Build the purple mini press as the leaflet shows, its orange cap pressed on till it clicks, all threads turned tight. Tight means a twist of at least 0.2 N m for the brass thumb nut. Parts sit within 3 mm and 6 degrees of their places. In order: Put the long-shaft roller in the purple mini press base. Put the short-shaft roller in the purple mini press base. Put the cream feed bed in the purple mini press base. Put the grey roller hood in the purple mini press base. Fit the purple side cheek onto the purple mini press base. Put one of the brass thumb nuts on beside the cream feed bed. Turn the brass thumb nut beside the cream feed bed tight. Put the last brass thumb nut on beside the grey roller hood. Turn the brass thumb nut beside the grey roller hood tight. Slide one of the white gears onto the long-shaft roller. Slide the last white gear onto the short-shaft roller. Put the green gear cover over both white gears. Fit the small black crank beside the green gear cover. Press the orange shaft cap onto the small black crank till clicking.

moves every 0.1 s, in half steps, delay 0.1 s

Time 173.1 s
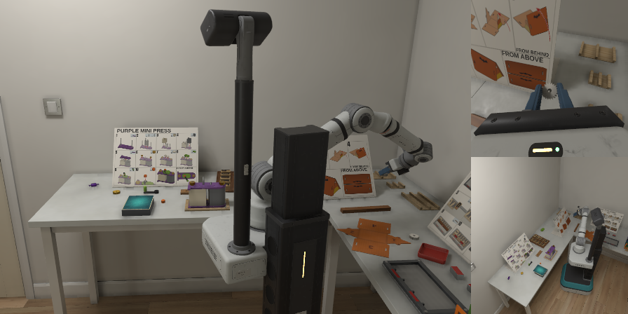C518 R663643651463563568587499549030e606563587

R382472430497468500500
R372484440496462498500
R367494447496458498500
R365500456494454497500
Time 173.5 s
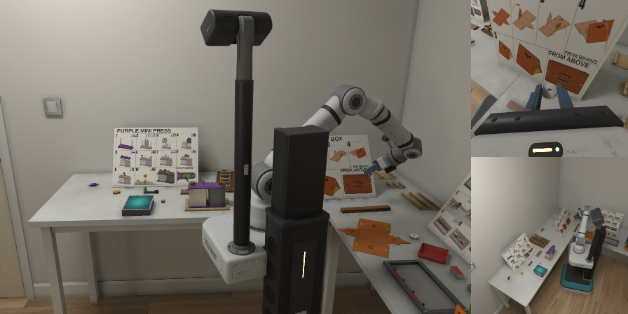C518 R637639638448565556573499569030e594548583

R364504463494454497500
R361508472496454496500
R361510477496456496500
R362508482496458496500
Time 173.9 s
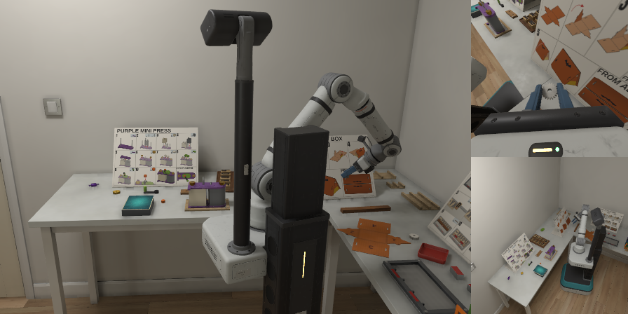C518 R609641631436568536548499588030e582538584

R362506487497460497500
R362504493499462499500
R363502497499466499500
R364498499499468499500
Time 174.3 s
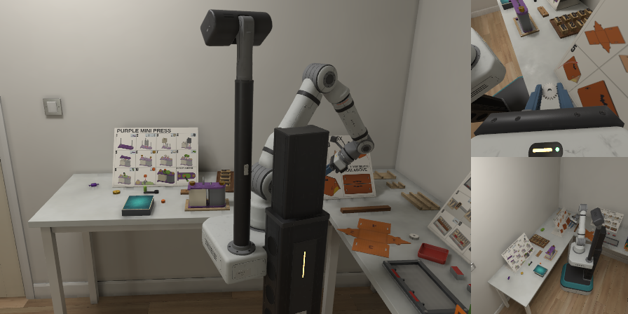C518 R581641630431570517523499597030e568531587

R364496502500470500500
R364496504499472501500
R364494504500474503500
R364492507500476503500
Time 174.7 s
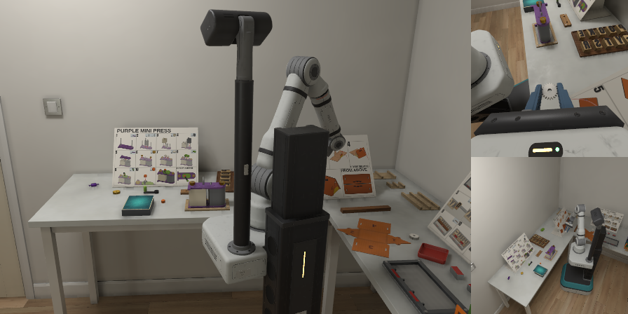C518 R553640630429570502503500600030e554526588

R364490507500478503500
R365490509500478503500
R365488509500478506500
R365488512500480506500
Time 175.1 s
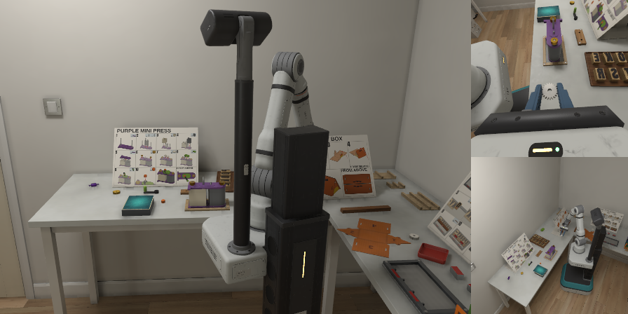C518 R525638631428569490487500599030e541523588

R364488513500480506500
R365490512500480506500
R365490512500482506500
R374492512498484504500
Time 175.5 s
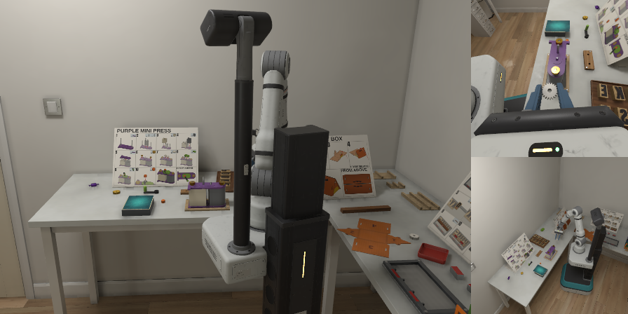C518 R498636634428567480473500596030e531523590

R384496511498486504500
R403500511498488507500
R423502509500490506500
R450506506
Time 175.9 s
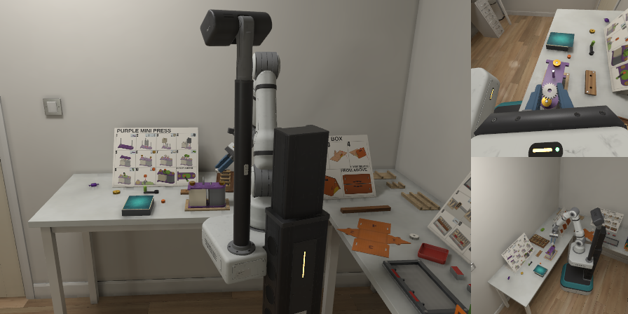C518 R477636635429565473464500593030e523524595

R470508503499498501500
R489508502
hold
hold
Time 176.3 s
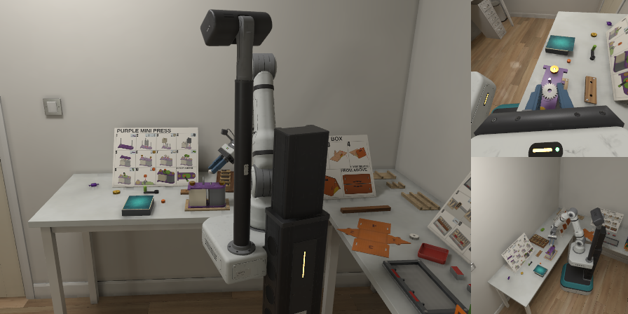C518 R474638636429564471463501593030e522525597

hold
hold
R489500497
R478502491
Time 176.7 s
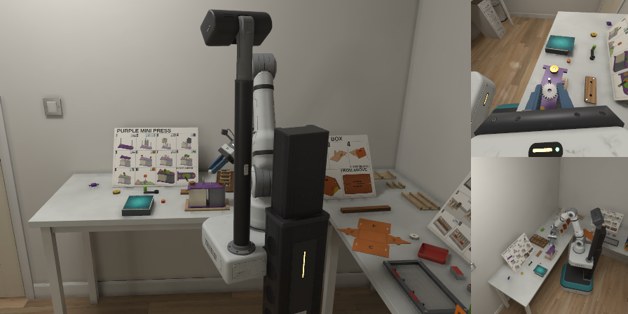C518 R473638636429564471463501593030e521525597

R465506486
R458508485
R465510486
R478510491501500501500
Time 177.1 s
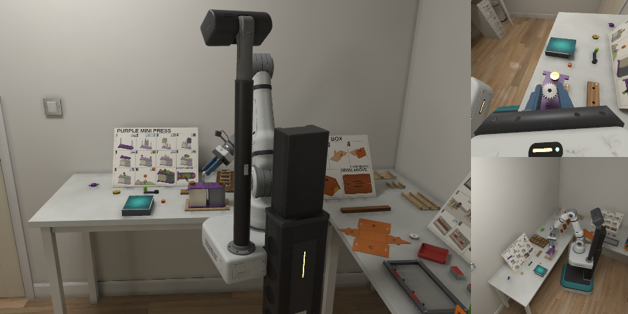C518 R465639633429564471463501593030e518525597

R490508495
R497506500
hold
hold
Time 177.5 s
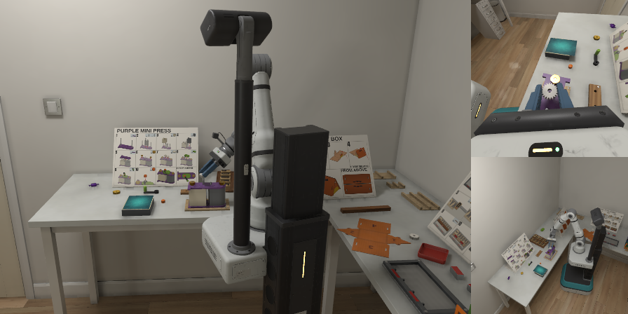C518 R464641632429564472463500593030e517526598

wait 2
R500504500
R500506500
R499506499
R500504500
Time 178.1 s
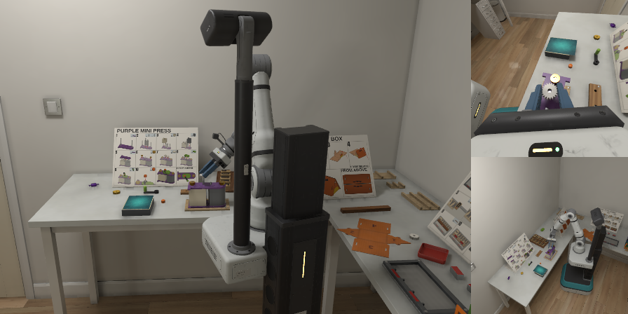C518 R464641632429564472463500593030e517526599

R500504500
R500506500
R500506500
R500508500
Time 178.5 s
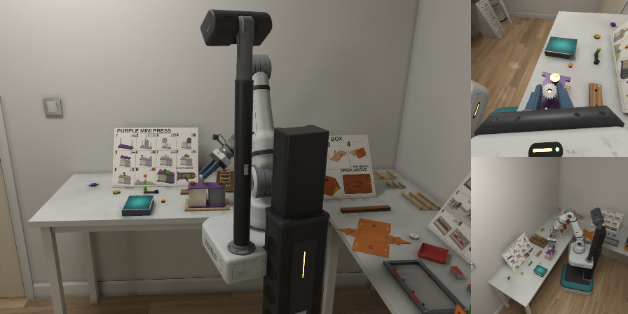C518 R464643632429564472463500593030e517527600

R500510500
R500512500
R500512500
R500510500
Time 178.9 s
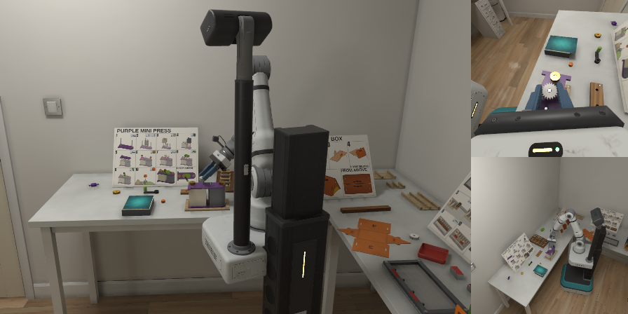C518 R464645632428564472463500593030e516528602

R500510500
R500510500
R500510500
R500510500
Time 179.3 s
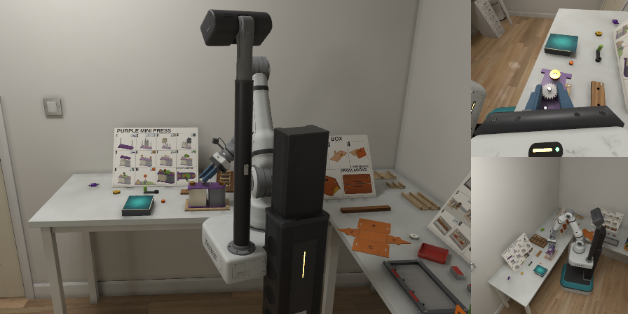C518 R464647632429564472463500593030e516529604

R501512499
R500512500
R500510500
R500510500
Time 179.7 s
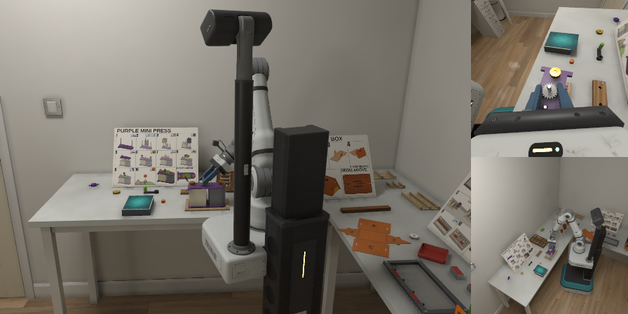C518 R464649632428564472463500593030e515530606

hold
R500500500
hold
hold
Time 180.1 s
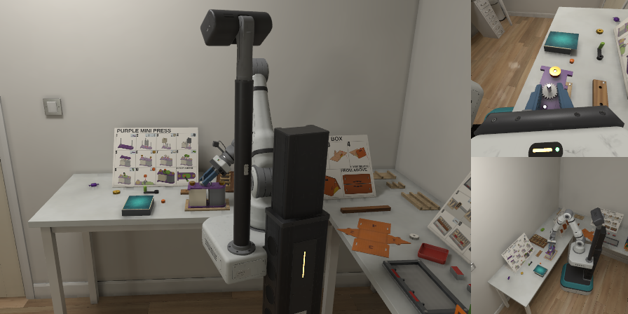C518 R464650632428564472463500593030e515530606

hold
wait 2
R500500500500500500514
hold
hold
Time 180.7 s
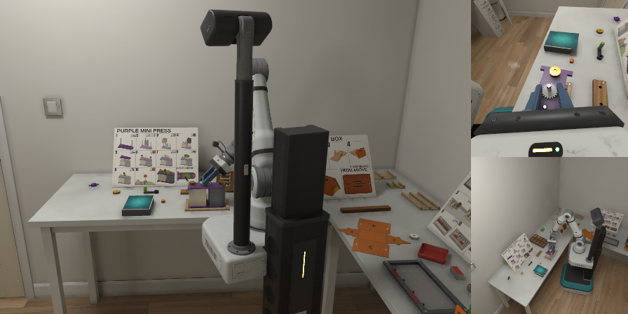C518 R464650632428564472463500593039e515530606

hold
hold
hold
R503482500
R510462502500502500508
